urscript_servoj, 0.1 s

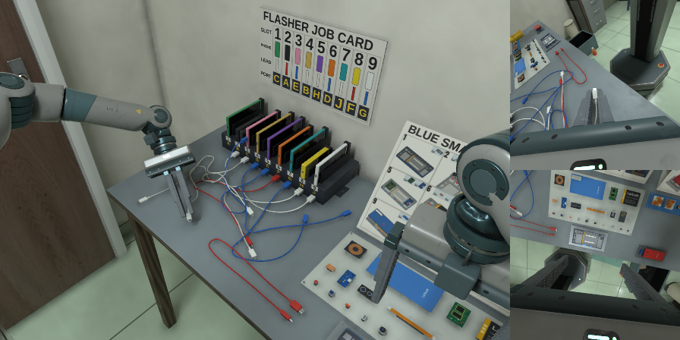R joints 92 57 -62 118 -75 115 -116, 490 -325 287, 0 0 -100, 0 -100 0, 128. L joints 92 52 -118 81 -31 70 54, 566 270 46, -30 -69 -65, -79 56 -23, 12. Torso joints 658. Base. Camera 157 -312 756, 59 50 -64, 64 -77 -1
servoj([1.5973, 0.9938, -1.0782, 2.0545, -1.3012, 2.0120, -2.0166]) # right
rq_move(0) # right
servoj([1.5979, 0.9066, -2.0670, 1.4100, -0.5385, 1.2267, 0.9345]) # left
rq_move(232) # left
set_torso([0.658])
set_base([0.000, 0.000, 0.0000])

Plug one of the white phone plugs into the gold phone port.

servoj([1.5760, 1.0234, -2.0194, 1.5188, -0.4950, 1.0462, 0.9341]) # left
rq_move(255) # left
set_base([0.000, 0.000, -0.0002])
